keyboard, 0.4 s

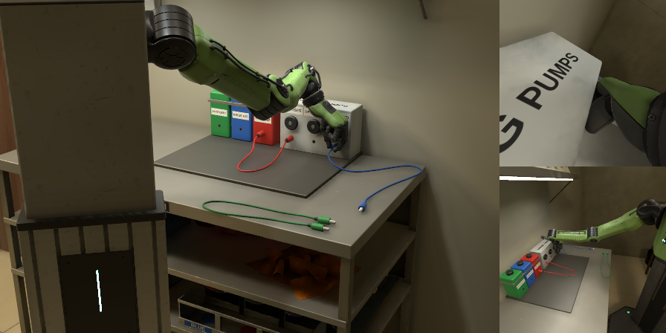R 240 597 1780, 1 99 13, 86 6 -51, 7, tips 14 38 123, 24 62 126, 6 58 127, -10 43 56. Base. Camera 654, 0 35 94, 100 0 0

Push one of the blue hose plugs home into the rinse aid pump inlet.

> d2 f3 s6 k1 l1 z21 thumb -6 -51 23 index 4 30 10 middle 2 35 13 ring 0 -1 9 B 0 0 0.2
